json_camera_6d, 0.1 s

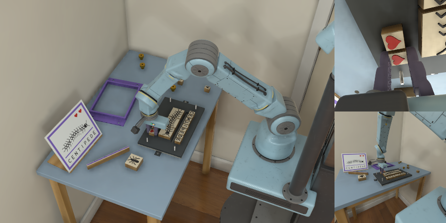R -71 77 1734, 0 70 72, 92 28 -27, 21. Base. Camera 1331, 0 -70 -72
{"arm": {"position": [-0.071, 0.077, 1.734], "rotation": [0.386, -0.663, 0.642, 0.922, 0.279, -0.268], "gripper": 0.021}, "base": [0.000, 0.000, 0.000]}

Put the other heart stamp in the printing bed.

{"arm": {"position": [-0.071, 0.078, 1.736], "rotation": [0.386, -0.663, 0.641, 0.922, 0.279, -0.267], "gripper": 0.036}, "base": [0.000, 0.000, 0.000]}
